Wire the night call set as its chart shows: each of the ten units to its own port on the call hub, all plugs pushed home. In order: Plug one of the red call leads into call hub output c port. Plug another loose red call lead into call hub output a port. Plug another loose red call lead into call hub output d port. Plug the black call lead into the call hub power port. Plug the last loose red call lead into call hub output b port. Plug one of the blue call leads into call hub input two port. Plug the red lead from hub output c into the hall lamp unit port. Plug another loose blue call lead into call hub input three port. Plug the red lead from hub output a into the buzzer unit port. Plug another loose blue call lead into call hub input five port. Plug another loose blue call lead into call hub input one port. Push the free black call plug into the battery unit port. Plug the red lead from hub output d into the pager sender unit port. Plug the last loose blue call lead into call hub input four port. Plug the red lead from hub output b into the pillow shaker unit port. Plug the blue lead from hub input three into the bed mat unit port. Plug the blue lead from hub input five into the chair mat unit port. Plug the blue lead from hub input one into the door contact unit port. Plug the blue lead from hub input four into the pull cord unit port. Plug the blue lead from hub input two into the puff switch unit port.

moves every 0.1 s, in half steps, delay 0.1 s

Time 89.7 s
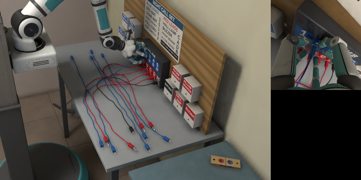C538 R521769685581548532520528406051t500467647i524492644m519527647r480528647l467489647e445641649

R493482494502500495500i517494504
R487476490496500511500i515495504
R477470488490500526500l501500500
R466462482486500532500
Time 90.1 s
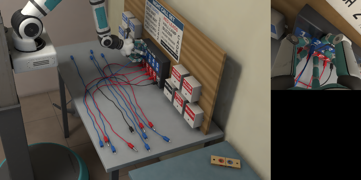C538 R518765684578554531519527406050t500467647i538488648m519527647r480527647l468490647e441635646

R457458475484502533500i502499501
R458460464490508522500i493502499
R465468450498516510500i491503498
R479484431501526502500i491503498
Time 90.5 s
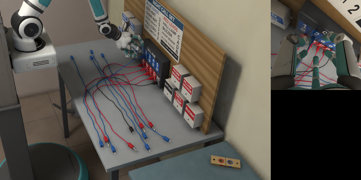C538 R510757676570568523509523403050t500467647i537488648m519527647r480527647l469490647e430622639

R493494418501532502500
R503502411501534502500
R511508408500536500500
R515512409498536501500
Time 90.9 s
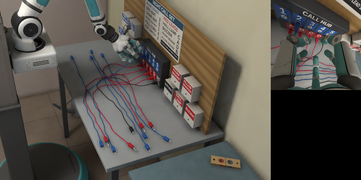C538 R510758658573568506485523404050t500467647i532490647m519527647r480527647l469490647e431621635

R518512410498536501500
R518514411500536500500
R518516411500536500500
R521516413500538500500
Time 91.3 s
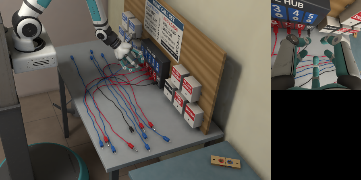C538 R514761638571569486460523411050t500467647i532490647m519527647r480527647l469490647e435623632

R521516413500538500500
R521516413500536500500
R521516413498536501500
R521516413498536501500
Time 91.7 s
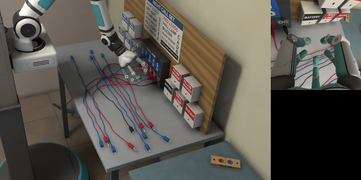C538 R518765619565569467438523425050t500467647i532490647m519527647r480527647l469490647e442627628

R521518413501536502500
R523518412501536502500
R524520414500536500500
R522522414500536500500
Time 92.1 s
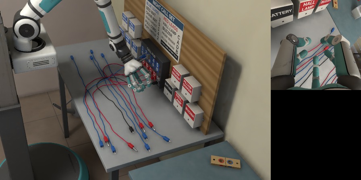C538 R523770600553570452420522445050t500467647i532490647m519527647r480527647l469490647e449633622

R523524416500536500500
R520528420500534500500
R518532427500532500500
R517534443500526500500
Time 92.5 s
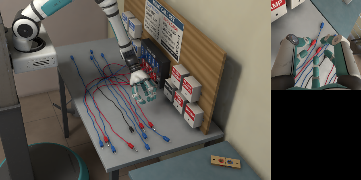C538 R527776582538570440408522467050t500467647i532490647m519527647r480527647l469490647e457641615

R512532462498520501500
R505518481498512501500
hold
hold
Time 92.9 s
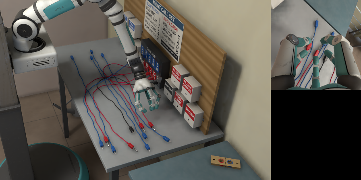C538 R529781577532570436405521476050t500467647i532490647m519527647r480527647l469490647e460647614

R498498501
hold
hold
R500498500
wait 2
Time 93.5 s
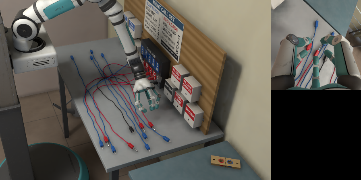C538 R529781577532570436405521476050t500467647i532490647m519527647r480527647l469490647e460647614

R498500501
hold
hold
R504512489
R509528481502500499500
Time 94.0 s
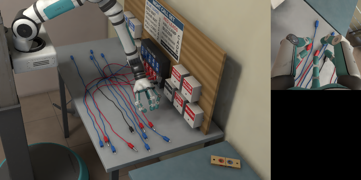C538 R529781577532570436405521476050t500467647i532490647m519527647r480527647l469490647e461648614

R512544473502502499500
R512550473
R505552482
R502546495502500499500
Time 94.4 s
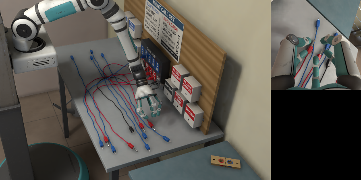C538 R532791572531571436405522477050t500467647i532490647m519527647r480527647l469490647e466657611

R498534501
R498522501t500502500i498501500m498498500r501498500l502500500
R496512502t500505500i495502500m496495500r503496500l505502500
R496506502t500509500i492503500m494492500r504494501l508503500
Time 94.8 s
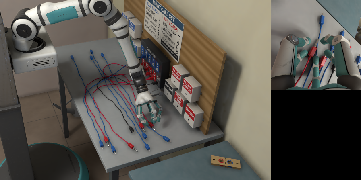C538 R532798572531571437405522477047t500468647i531490647m519526647r483525646l470490647e467662611

R496506502t500511500i489503500m494491500r504492501l510504500
Rt500511500i488503500m493490500r504491501l511504500
R498502501t500505500i494502500m496495500r501496501l505502500
Rt500505500i494502499m496495499r497500500l499500499
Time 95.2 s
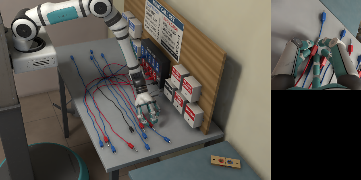C538 R531799572531571437405522477025t500480647i520493647m512517648r490518647l479492648e467663611

Rt500504498i494502497m496495497r501494497l507503497
Rt500510495i486505492m491487492r507486492l516507492
R498490501t500518489i476508483m485479483r515476484l528511483
R498480501t500518488i475508481m485479480r515474480l529513479
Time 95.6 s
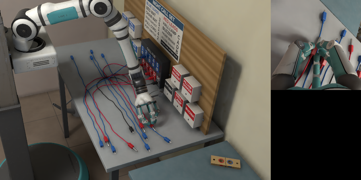C538 R531799573531571437405522477011t500487644i511496643m506509644r494515645l484491646e467662611

R498470501t500519486i473509477m483476475r516470474l532517472
R496462502t500519485i472509475m482475472r516470471l533518469
R496456506l532519470
R494458507
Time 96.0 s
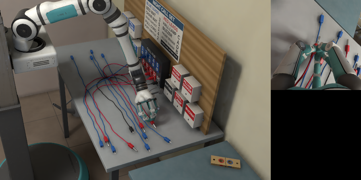C538 R531792573532571437405522477005t500491642i507498641m505507642r497513643l488490644e465656611

R495472504m482475473
Rl530520471
hold
hold
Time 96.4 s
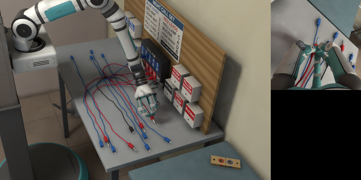C538 R531788574532571437405522477004t500492641i507498641m505507642r497513643l489490644e464653612

hold
R495484504499492498500
R493470509499484498500
R495468509498474496500
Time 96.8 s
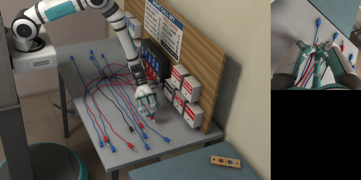C538 R531786575535570438406523473004t500492641i507498641m505507642r497513643l489490644e462650612

R496474506498468496500
R497480508498466496500
R500482511498466494500
R503488512499464494500
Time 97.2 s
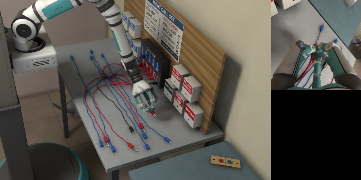C538 R531781577550569447416524452004t500492641i507498641m505507642r497513643l489490644e459644609

R508492514499464494500
R510496513498464496500
R512500512498464496500
R514502513499464494500
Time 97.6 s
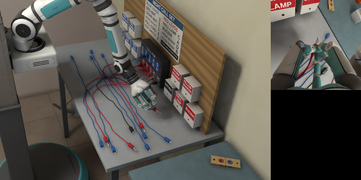C538 R533780580564566461432526432004t500492641i507498641m505507642r497513643l489490644e458643605

R514506512499464494500
R515508509498464494500
R514510507498462494500
R515510509500462496500
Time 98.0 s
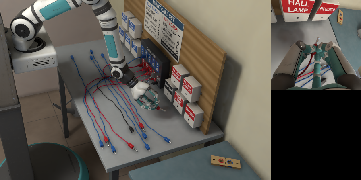C538 R537781583575563479453527416004t500492641i507498641m505507642r497513643l489490644e459645599

R514510507500464496500
R516512506498464494500
R516512506498464494500
R516510506499464494500
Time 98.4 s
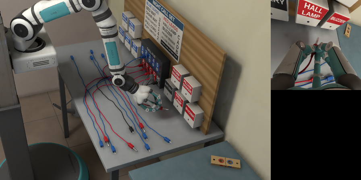C538 R541784586580560499478528406004t500492641i507498641m505507642r497513643l489490644e460650592

R515508504499464494500
R515510504498462496500
R516508506498464496500
R518508507498468496500
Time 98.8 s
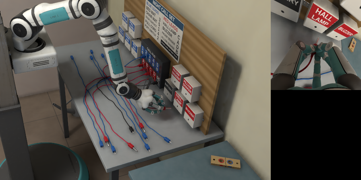C538 R545787587579558520505527404004t500492641i507498641m505507642r497513643l489490644e461656584

R521508508500474496500
R524506511499484498500
R525504513499494498500
R516500511
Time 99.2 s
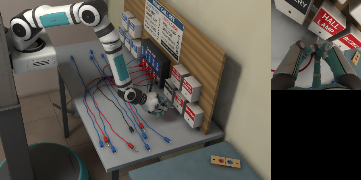C538 R550789589576556532520526406004t500492641i507498641m505507642r497513643l489490644e463661583

hold
R498498501
hold
hold
hold
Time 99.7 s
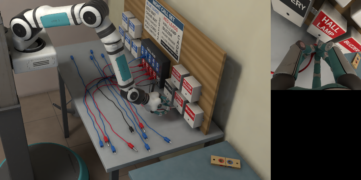C538 R551789590577556532521526406004t500492641i507498641m505507642r497513643l489490644e463661583

hold
R502496504
R507496506501498497500
R509498505
R505498502501500497500
R506496504
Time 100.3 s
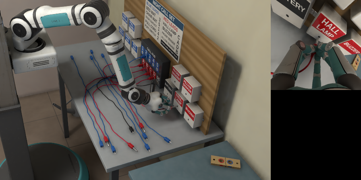C538 R553789591577555533522526406004t500492641i507498641m505507642r497513643l489490644e464662584

R509498505
R509498505
R509498505
hold
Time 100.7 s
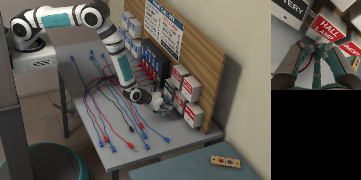C538 R555789592577554533521526406004t500492641i507498641m505507642r497513643l489490644e464663585

hold
hold
R498498501
hold
R496498502
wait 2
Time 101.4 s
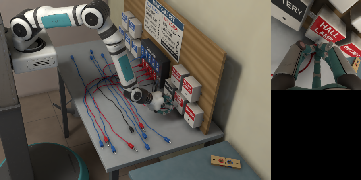C538 R556789592577554533521526406004t500492641i507498641m505507642r497513643l489490644e464663585

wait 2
R499498503
R501500502500498500500
R506500504
R511500506
R515498509
